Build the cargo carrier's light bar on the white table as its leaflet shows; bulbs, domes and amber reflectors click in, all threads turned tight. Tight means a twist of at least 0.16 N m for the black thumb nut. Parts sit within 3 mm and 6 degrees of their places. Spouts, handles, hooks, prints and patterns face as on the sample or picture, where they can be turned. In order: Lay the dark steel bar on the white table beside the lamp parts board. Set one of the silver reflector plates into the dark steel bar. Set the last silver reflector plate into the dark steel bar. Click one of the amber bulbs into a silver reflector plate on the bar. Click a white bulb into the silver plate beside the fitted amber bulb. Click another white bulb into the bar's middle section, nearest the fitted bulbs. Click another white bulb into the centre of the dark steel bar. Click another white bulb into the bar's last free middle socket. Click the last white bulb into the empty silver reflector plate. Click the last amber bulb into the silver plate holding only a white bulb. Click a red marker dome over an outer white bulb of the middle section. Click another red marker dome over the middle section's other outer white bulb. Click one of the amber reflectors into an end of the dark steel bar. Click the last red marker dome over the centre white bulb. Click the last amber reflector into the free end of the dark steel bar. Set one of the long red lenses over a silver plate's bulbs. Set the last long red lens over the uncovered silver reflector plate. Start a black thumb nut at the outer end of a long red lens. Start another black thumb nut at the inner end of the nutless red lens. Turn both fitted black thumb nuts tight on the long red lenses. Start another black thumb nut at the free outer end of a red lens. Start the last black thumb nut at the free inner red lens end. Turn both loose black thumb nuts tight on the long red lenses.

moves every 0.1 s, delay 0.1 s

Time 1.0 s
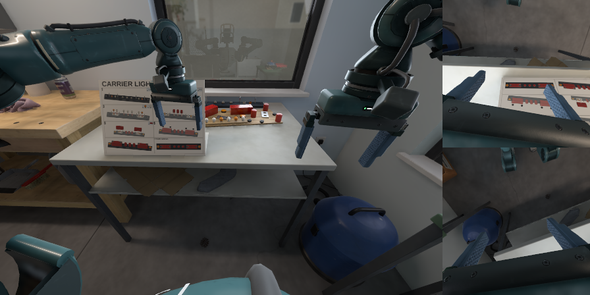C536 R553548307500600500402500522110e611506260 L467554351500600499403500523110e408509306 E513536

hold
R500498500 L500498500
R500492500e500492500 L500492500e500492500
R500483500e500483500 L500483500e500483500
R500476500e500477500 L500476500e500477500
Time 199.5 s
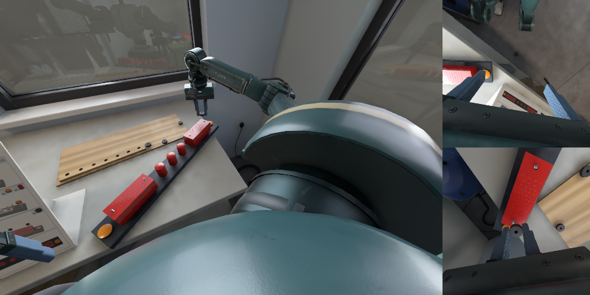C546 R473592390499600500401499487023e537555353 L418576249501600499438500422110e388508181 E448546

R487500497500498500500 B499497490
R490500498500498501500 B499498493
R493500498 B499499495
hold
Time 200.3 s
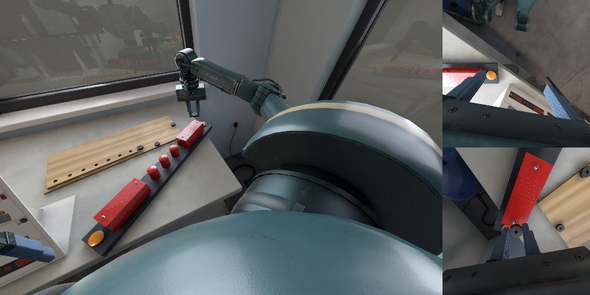C546 R467591388499600500401499483023e532555353 L418576249501600500438500422110e387508181 E448546

R491500495500498500500 B503499490
R495500497
R498500499 B500499498
R498500498 B500499499
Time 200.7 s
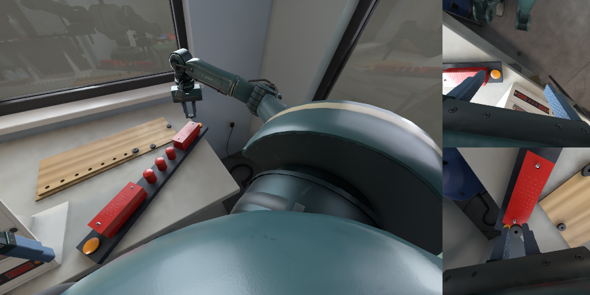C546 R465592386499600500402499481023e531556353 L418576249501600499438500422110e388508181 E448546

R496500498500499500500 B501499497
R494500497 B502499495
R493500496500498500500 B502499493
R492500495 B502499491
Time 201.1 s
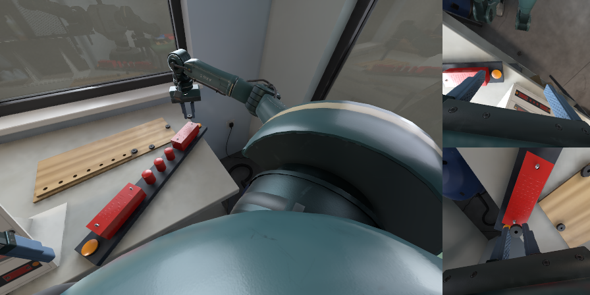C546 R463591385499600500402499480023e529556353 L418576249501600500438500422110e387508182 E448546

R490500494500498500500 B503499490
R489500493500498500500 B503498489
R488501492500497500500 B504498488
R487500491500497500500 B504497486
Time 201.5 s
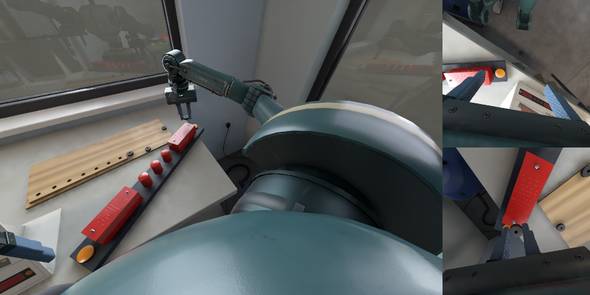C546 R459592383499600500403499477023e526556353 L418576249501600499438500422110e387508182 E448546

R486499491500497500500 B504497485
R485500491500497500500 B504497485
R485500490500497500500 B504498484
R483500488500497500500 B505497483
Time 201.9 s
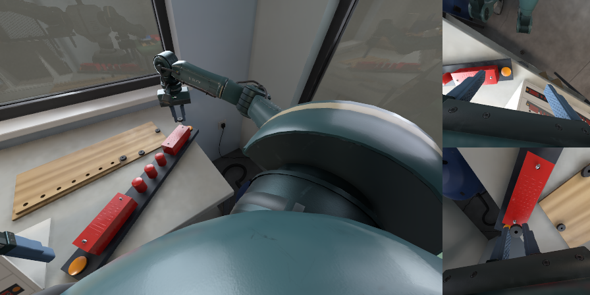C546 R453592379499600500404499473023e521556353 L418576249501600499438500422110e387508182 E448546

R483500488500497500500 B505497482
R483500488499496500500 B505497482
R484500487499496500500 B505497482
R483500486500496500500 B505497482
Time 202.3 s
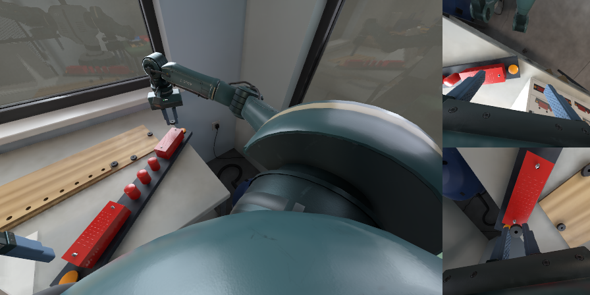C546 R445591373499600499406499467023e515557352 L418576249501600499438500422110e388508181 E448546

R484500487500497500500 B505497482
R484500487500497500500 B505497482
R484500486500496501500 B505497482
R485501487500496501500 B505497482
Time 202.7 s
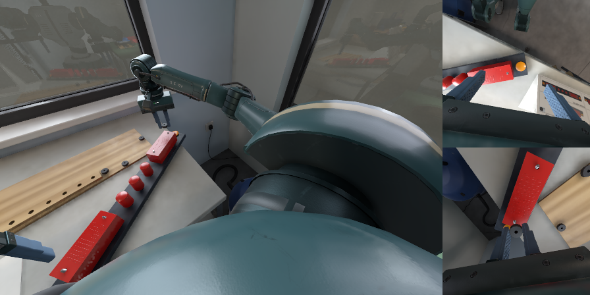C546 R439591368499600499407499463023e510557351 L418576249501600499438500422110e387508182 E448546

R486500487500497500500 B505497483
R487500487500497500500 B505497484
R487500487500497500500 B504497485
R488500489500497500500 B504497485
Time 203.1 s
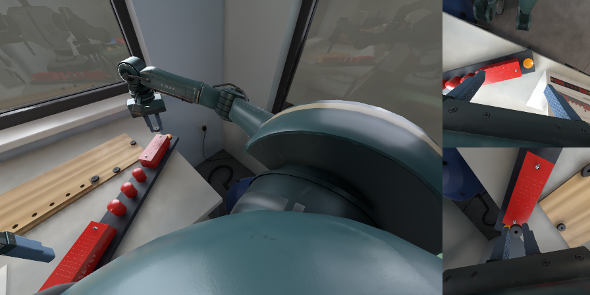C546 R433592362499600499409498459023e505557349 L418576249501600499438500422110e387508182 E448546

R489499490500497500500 B504498486
R490500490 B504498488
R491500491500498500500 B503498489
R493500492500498500500 B502498491
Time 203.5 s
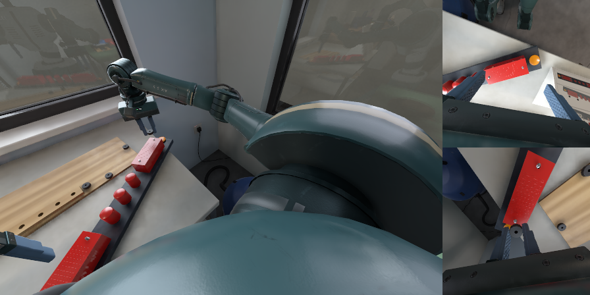C546 R429592358499600499410499456023e501557347 L418576249501600499438500422110e387508182 E448546

R494500494500498500500 B502499492
R494500494 B502499493
R495500495500499500500 B502499494
R498500497
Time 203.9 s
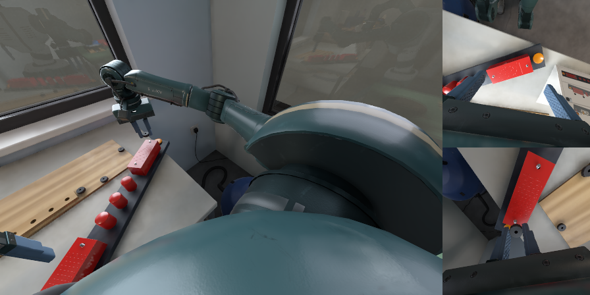C546 R426592355499600499412499453023e499556347 L418576249501600499438500422110e388508181 E448546

B501500498
hold
R499500500
hold
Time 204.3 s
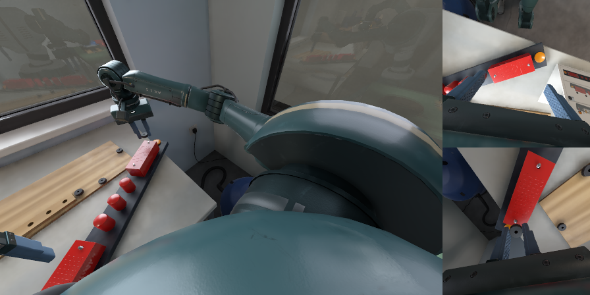C546 R426592355499600499412499453023e498556346 L418576249501600499438500422110e388508181 E448546

hold
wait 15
E501500
E515500
E542500
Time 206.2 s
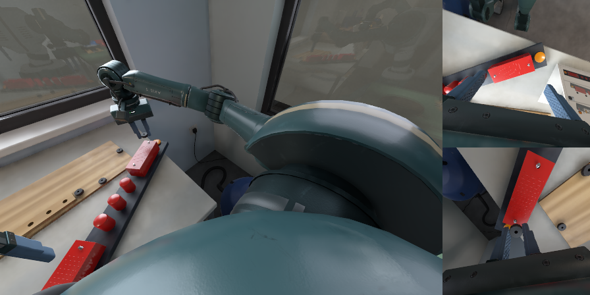C546 R427592356499600499411499454023e500556346 L418576250501600499437500423110e387508182 E449546

E577500
E609500
E629500
E634500
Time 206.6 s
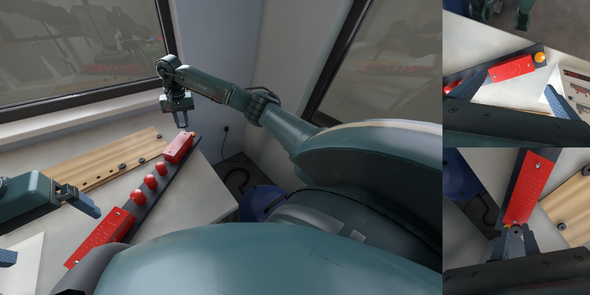C546 R479592373499600500400499491023e543556337 L432576278500600499412500452110e377508227 E471546

E622500
E595500
E559500
hold
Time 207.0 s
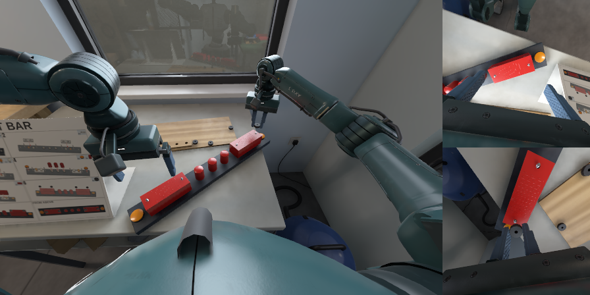C546 R545592367499600501407499536023e586556306 L460576303500600499400500496110e389508282 E498546

hold
hold
hold
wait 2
L504500507500501500460
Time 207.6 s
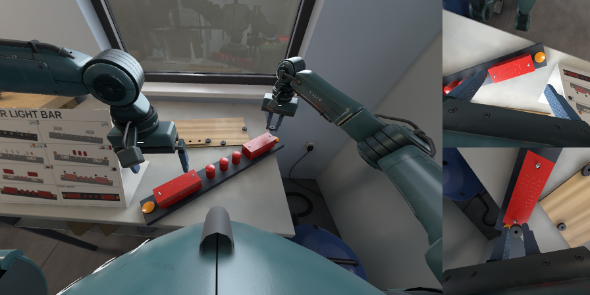C546 R548592366499600501408499538023e588556304 L462576304500600499400500498110e390508284 E499546

L510500516500502500460
L518501529500507500460
L523503538500512500460
L527505543500515500460
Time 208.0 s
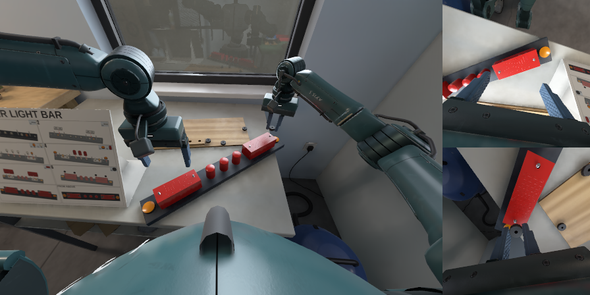C546 R548592366499600501408499538023e588556304 L467576312500600499400500505084e398509291 E499546

L528506545500516500460e535506525
L528508546500517500465e536509524
L527510545501517500500e536512522
L527513545501516500500e536515520
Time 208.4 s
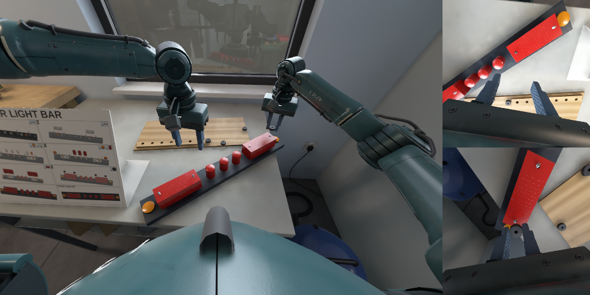C546 R548591366499600501408499538023e588556304 L480580333500600499405500531043e413513301 E499546

L527515544501516500500e539518519
L526517542500516499500e539518516
L524519540500516499500
L522521537501515500500
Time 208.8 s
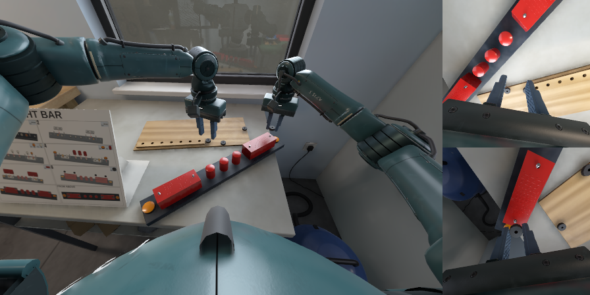C546 R548592366499600501408499538023e588556304 L489586348500600498413501549035e429520308 E499546

L520524534501514500500
L518527531501514500500
L515530527501513500500
L512532521501512500500
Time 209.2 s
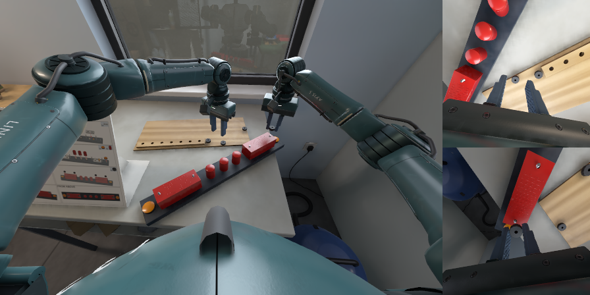C546 R548592366499600501408499538023e588556304 L498596362500600499425501566035e446532311 E499546

L508532515501509500500
L505526509501506500500
L502519504
L500510501
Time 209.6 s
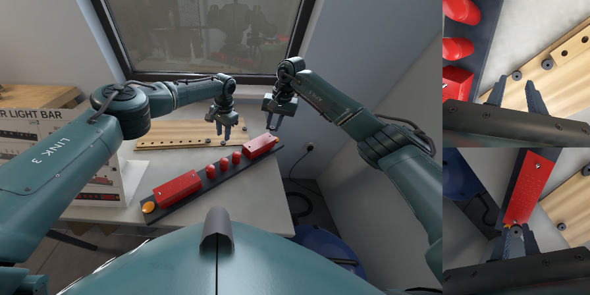C546 R548592366499600501408499538023e588556304 L501608367500600499433500574035e454540310 E499546

hold
hold
L500505501
L500510502
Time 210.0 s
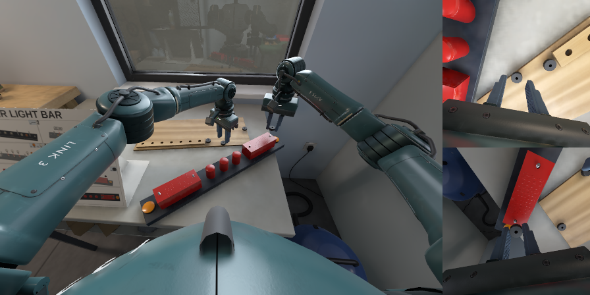C546 R548592366499600501408499538023e588556304 L501610367500600500433500574035e454541310 E499546

L500514501
L500514500
L500512500
L500508500
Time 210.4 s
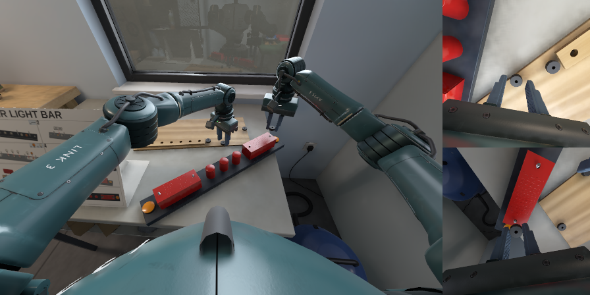C546 R548592366499600501408499538023e588556304 L501615368500600500433500574035e456545310 E499546

L500504500
L500501500
hold
L500500500500500500482
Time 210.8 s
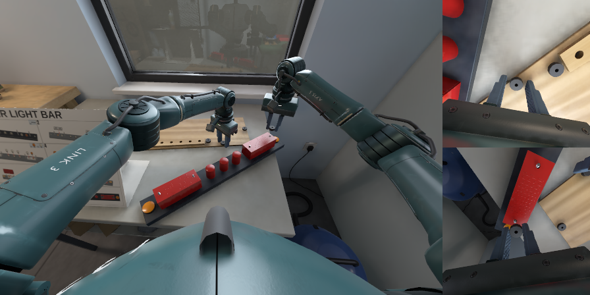C546 R548592366499600501408499538023e588556304 L501617368500600500433500574035e456545310 E499546

hold
hold
hold
hold
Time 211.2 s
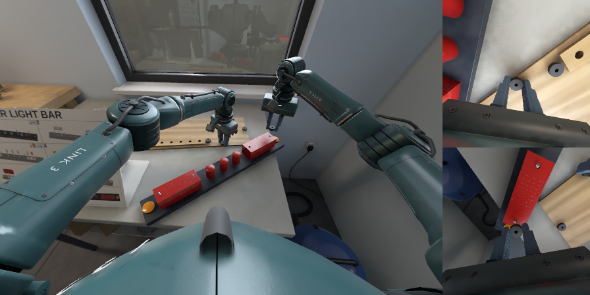C546 R548592366499600501408499538023e588556304 L501617368500600500433500574022e456545310 E499546

L500500500500500500494
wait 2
R500502499500486500500e505493499 L500492500500499500500
R501505498500472500500 L499483498500496500500e492486502
R501506498500464500500 L496475492500486499500e480476505
R500507499500461500500 L492473485500474500500
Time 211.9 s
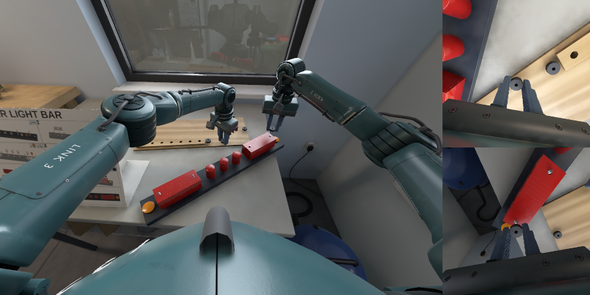C546 R549593365498600500400498507023e590555304 L500611366500600500427500568022e452540311 E499546

R500506500500464500500 L488473477500464500500
R500506500500471500500 L486476471500458500500
R500504500500483500500 L484479467499454499500e462473497
L483483464499452499500e465472494
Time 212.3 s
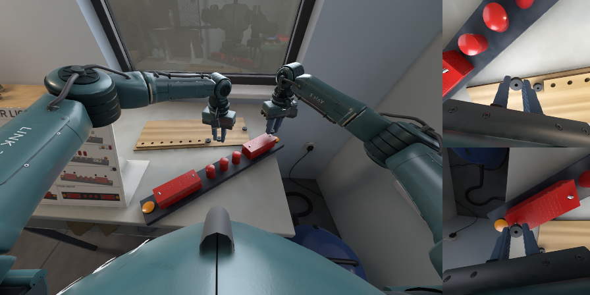C546 R548596365498600500406499466023e590554303 L495601355500600501402500518022e436528311 E499546

L482486462499451500500e467473491
L481489461499451500500
L481492461499452500500
L481494461499452500500e473479487
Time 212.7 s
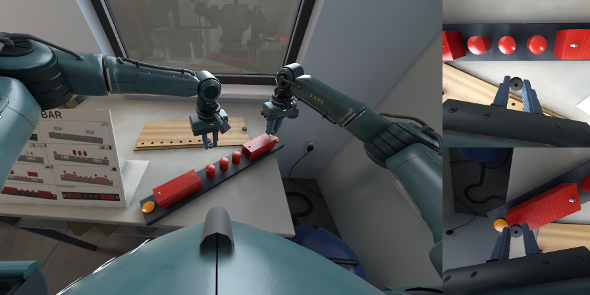C546 R549596365498600500406499465023e591554303 L486595337500600500418500443022e423518306 E499546

L481495461500452500500e476479486
L481497461500452500500e478481486
L482501462499454500500e480484486
L483505465499459499500e483488488
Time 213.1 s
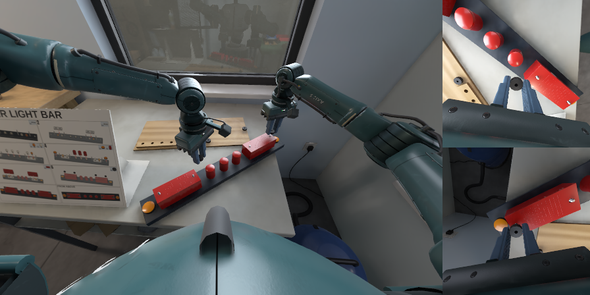C546 R549595365498600500406499465023e591554303 L478594321500600500470500405022e413510301 E499546

L488509476499474500500
L494511487499488500500
hold
L500503499500499500500
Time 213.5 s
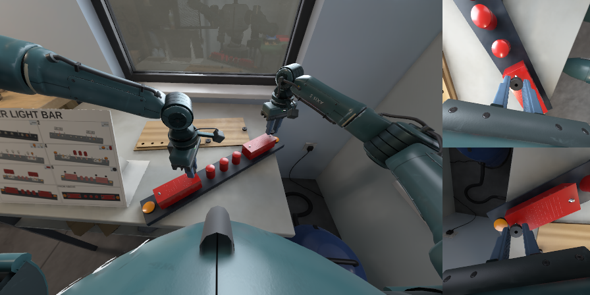C546 R549596365498600500406499465023e590554303 L476598316500600499487499401022e410510299 E499546

hold
hold
R500503500500494500500 L500504501500493500500
R500507500500489500500 L500508501500487500500
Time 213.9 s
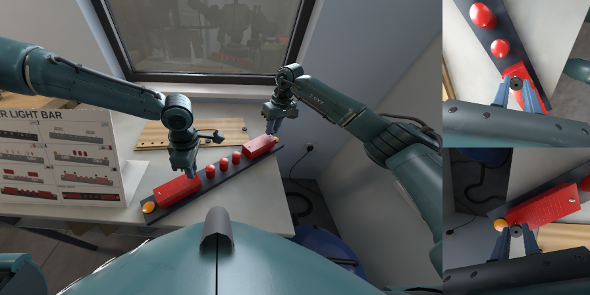C546 R548596365498600500407499463023e590555303 L476599316500600499491499400022e410510299 E499546

R500509500499491499500 L500509501500490500500
R500508500 L500508501
R500505500500499500500
hold
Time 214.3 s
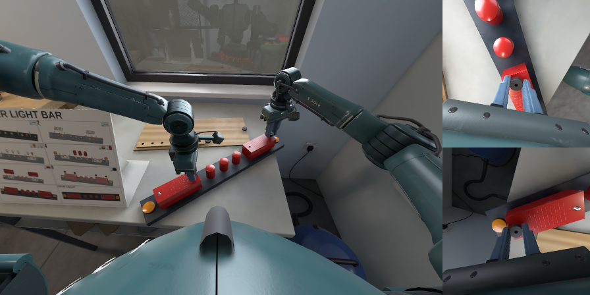C546 R549599365499600500411499455023e590555303 L476602317500600499500499400022e411511300 E499546

L500501500
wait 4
R500501499
hold
hold
R500501499500523500500 L500501500501523500500
R500501499500546500500 L500501500501546500500e499506501
R500501500500558500500 L500501500500558500500
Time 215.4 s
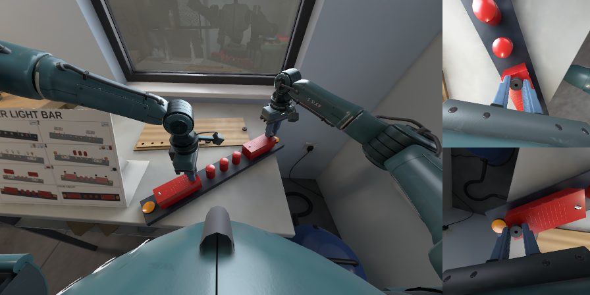C546 R549599365499600500401499485023e590556303 L476601316500600499470499405022e410512300 E499546

R500501500500559501500 L500501501500559500500e497506501
R500501500500559500500 L500501501501559500500
R500501500500558500500 L500501500501559500500
R499501500500558500500 L500501500500559500500e497508501
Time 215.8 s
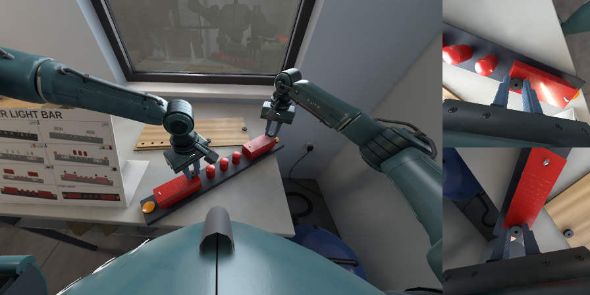C546 R549599365499600500416499555023e589558303 L476602317500600499414500449022e409515301 E499546

R499501500500558500500 L500501500500559500500
R499501500501558500500 L500501501500559500500e496505500
R499501500501558500500 L500501501500559500500
R499501500500558500500 L500501500500559500500
